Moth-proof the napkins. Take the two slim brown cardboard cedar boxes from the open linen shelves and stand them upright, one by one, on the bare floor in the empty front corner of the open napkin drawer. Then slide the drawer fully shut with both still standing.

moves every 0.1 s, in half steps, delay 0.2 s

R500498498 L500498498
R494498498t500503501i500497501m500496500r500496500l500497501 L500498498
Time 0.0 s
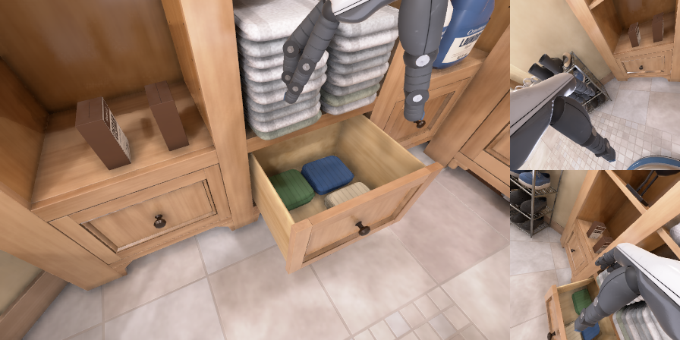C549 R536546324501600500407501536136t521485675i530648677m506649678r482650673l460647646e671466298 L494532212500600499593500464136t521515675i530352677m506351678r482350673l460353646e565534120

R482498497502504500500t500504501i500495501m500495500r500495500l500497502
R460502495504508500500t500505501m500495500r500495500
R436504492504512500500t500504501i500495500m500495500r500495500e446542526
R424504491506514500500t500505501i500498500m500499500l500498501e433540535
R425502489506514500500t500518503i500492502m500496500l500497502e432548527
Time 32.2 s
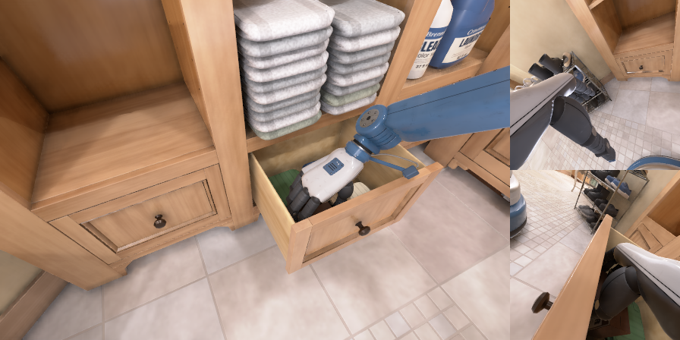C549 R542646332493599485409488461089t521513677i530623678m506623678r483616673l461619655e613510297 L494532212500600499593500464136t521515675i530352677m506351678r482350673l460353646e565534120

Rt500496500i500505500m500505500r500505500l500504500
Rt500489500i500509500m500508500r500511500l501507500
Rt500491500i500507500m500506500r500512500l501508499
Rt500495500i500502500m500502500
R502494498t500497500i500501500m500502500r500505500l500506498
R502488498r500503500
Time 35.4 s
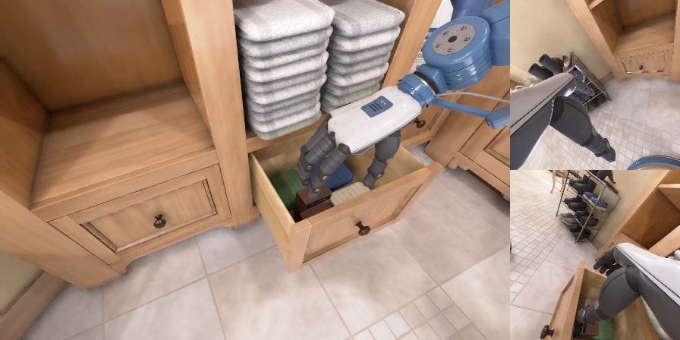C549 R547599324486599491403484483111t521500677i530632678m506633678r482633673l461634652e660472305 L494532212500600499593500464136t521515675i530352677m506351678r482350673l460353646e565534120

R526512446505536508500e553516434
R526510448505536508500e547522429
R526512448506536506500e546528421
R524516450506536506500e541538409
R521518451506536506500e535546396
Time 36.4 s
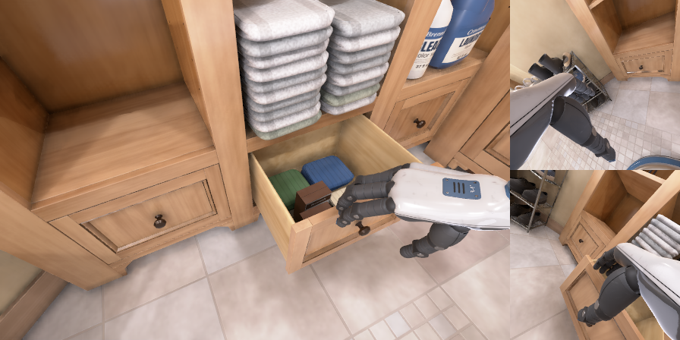C549 R559607300475596514416472547111t521500677i530632678m506633678r482633673l461634652e681488257 L494532212500600499593500464136t521515675i530352677m506351678r482350673l460353646e565534120

R508538478508538507500e469564364
R503544484508538505500e453564374
R501548490506536504500e448556412
R498548500504532504500e452544465
R495544508504526504500e458538497
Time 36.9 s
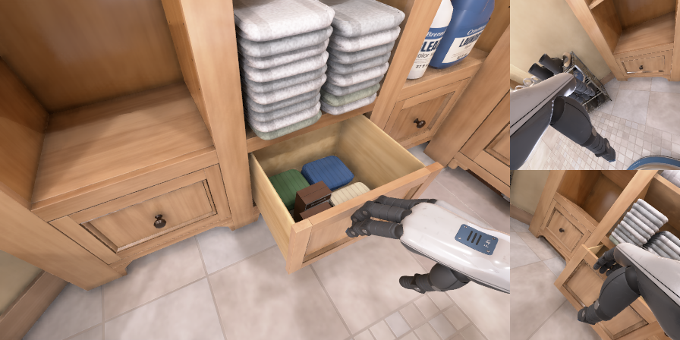C549 R562618295477593527439464571111t521500677i530632678m506633678r482633673l461634652e673504224 L494532212500600499593500464136t521515675i530352677m506351678r482350673l460353646e565535120

R491534511504520502500e464532503
R491524515502514500500e468526500
R488512521502506500500
R486502529
R483496539
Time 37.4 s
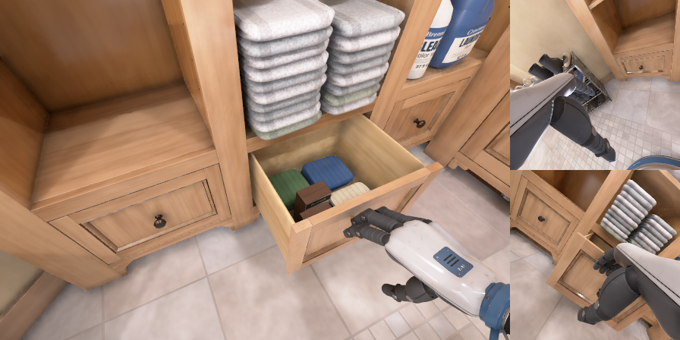C549 R560628298480592534456461580111t521500677i530632678m506633678r482633673l461634652e664512224 L494532212500600499593500464136t521515675i530352677m506351678r482350673l460353646e565534120

R479496549
R474498562
R469496572m500506500
R467496576
R469496574m499507499
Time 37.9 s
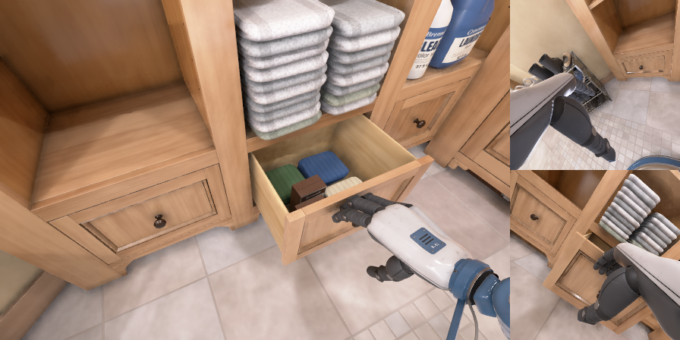C549 R555628310480591535456459580109t521500677i530632678m506628678r482633673l461634652e658516231 L494532212500600499593500464136t521515675i530352677m506351678r482350673l460353646e565534120

R469494574m499507499
R469494574
R467492576
R469492576m500508500
R469492576
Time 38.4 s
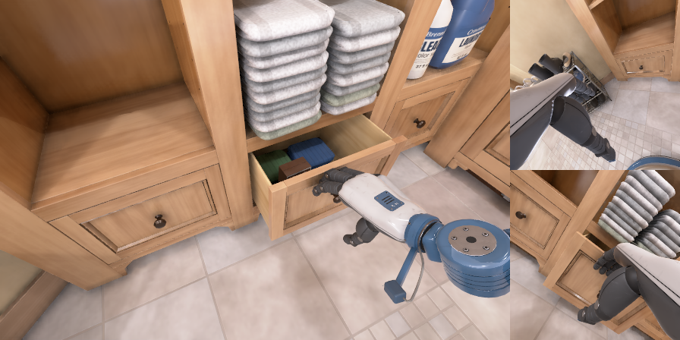C549 R546628329480592535455460580110t521500677i530632678m505630678r482633673l461634652e650519245 L494532212500600499593500464136t521515675i530352677m506351678r482350673l460353646e565534120

R469492572
R471490566m500507499
R474490558
R479490549m500508499
R483492539
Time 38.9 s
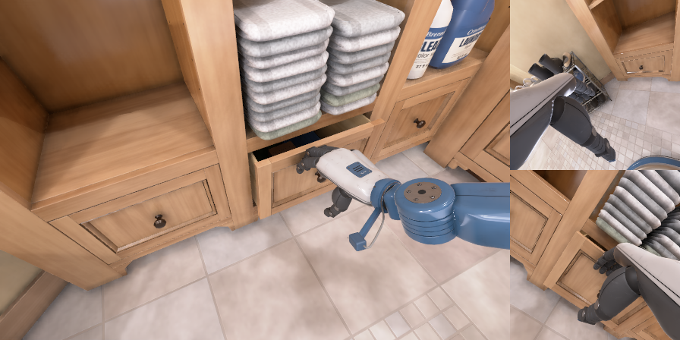C549 R538628347480592534455460580110t521500677i530632678m506631678r482633673l461634652e641521258 L494532212500600499593500464136t521515675i530352677m506351678r482350673l460353646e565534120

R488492529
R490492521
R495492514500500500500
hold
hold
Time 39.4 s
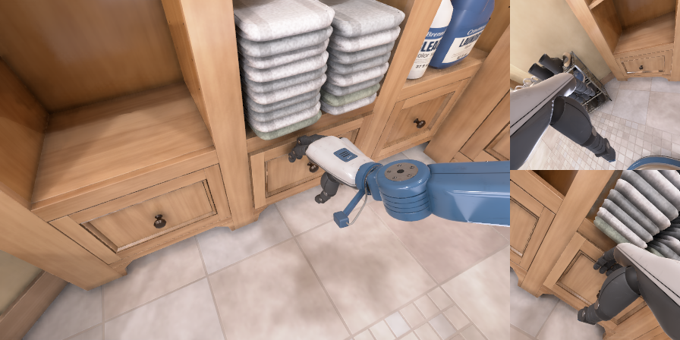C549 R535628355480592534456460580111t521500677i530632678m506632678r482633673l461634652e638521262 L494532212500600499593500464136t521515675i530352677m506351678r482350673l460353646e565534120

hold
R498494504
R495494508
R495494512m499507500
R495494512
R495494512
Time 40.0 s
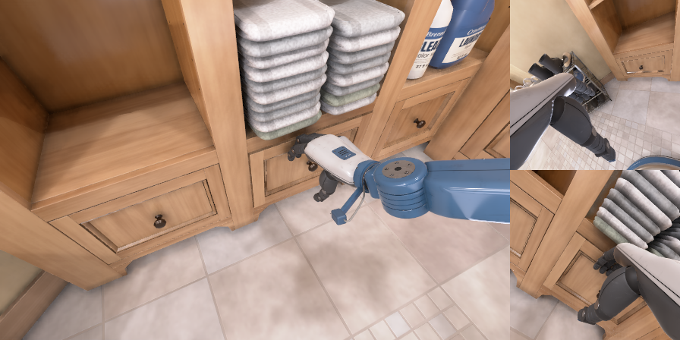C549 R534628356480592534456460580111t521500677i530632678m506632678r482633673l461634652e637521263 L494532212500600499593500464136t521515675i530352677m506351678r482350673l460353646e565534120

R495494512m499506499
R495494514
R495494514
R500498498500500500500
R502498496
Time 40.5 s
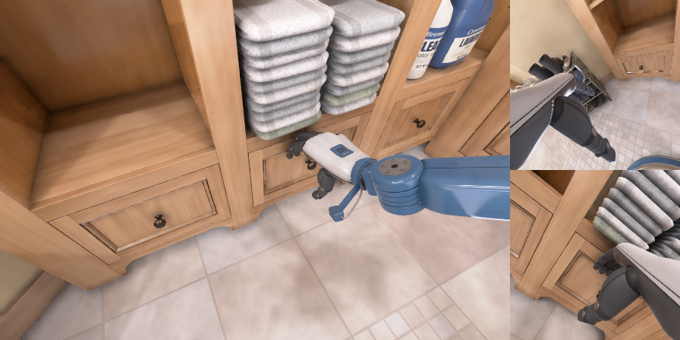C549 R534628358480591535456460580109t521500677i530632678m506629678r482633673l461634652e636521263 L494532212500600499593500464136t521515675i530352677m506351678r482350673l460353646e565534120

hold
hold
hold
Rm500504500
R500492502t500497500i500503500m500508500r500504500l500503499
R502490496t500494500i500507500m500512500r500507500l500506497
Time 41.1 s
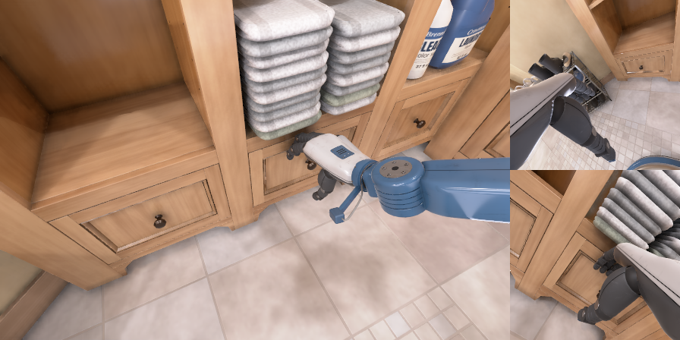C549 R534628357480592535456460580111t521500677i530632678m505634678r482633673l461634652e636521263 L494532212500600499593500464136t521515675i530352677m506351678r482350673l460353646e565534120

R507486486t500491500i500510500m500516499r500510500l500507497
R514480467t500490499i500510499m500518498r500510500l499509496
R522476449t501491498m500516497r500510500l499509495
R529472432i500505499m500502500
R534470422m500494501
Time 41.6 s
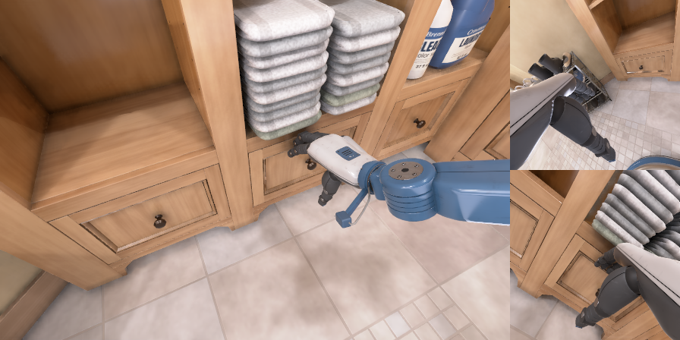C549 R537624350480592535456460580136t521487676i530645678m505656676r482647673l461643648e643519260 L494532212500600499593500464136t521515675i530352677m506351678r482350673l460353646e565534120

R531472426498500500500m500492502
R524476438
R517482457
R512490475
R505494488
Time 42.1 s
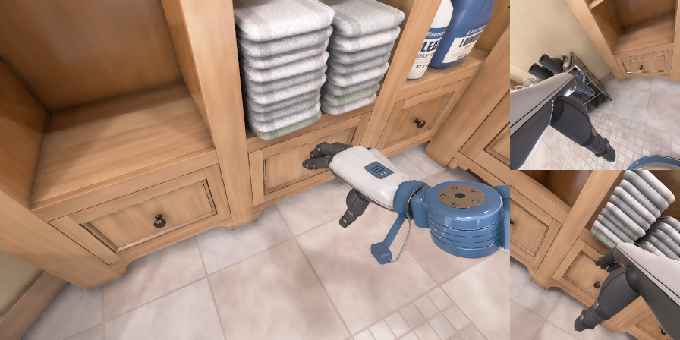C549 R544618334481592535456460581136t522485675i530649677m505649678r482650673l461643648e656514252 L494532212500600499593500464136t521515675i530352677m506351678r482350673l460353646e565534120

hold
hold
hold
hold
hold
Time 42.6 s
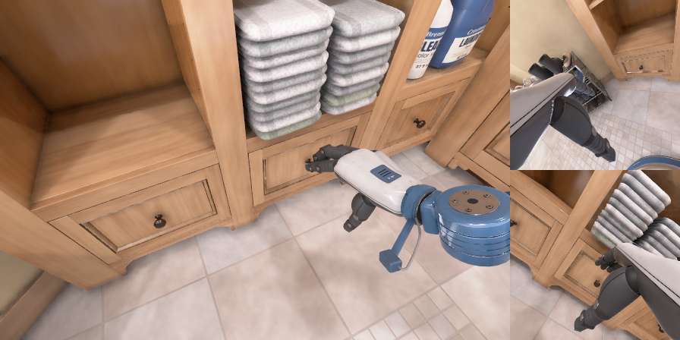C549 R545617332480592534456461581136t522485675i530649677m505649678r482650673l461643648e657513251 L494532212500600499593500464136t521515675i530352677m506351678r482350673l460353646e565534120

hold
hold
hold
hold
hold
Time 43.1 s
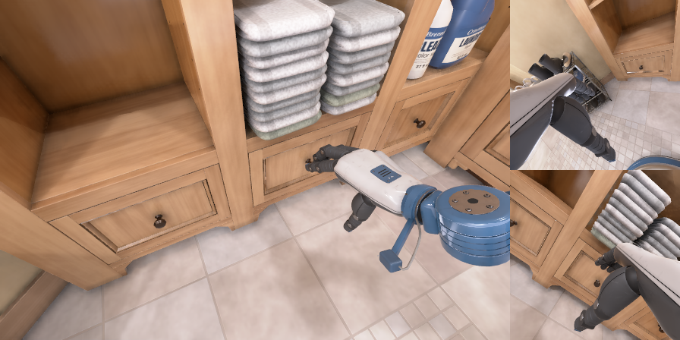C549 R545617332480592534456461581136t522485675i530649677m505649678r482650673l461643648e657513251 L494532212500600499593500464136t521515675i530352677m506351678r482350673l460353646e565534120

done
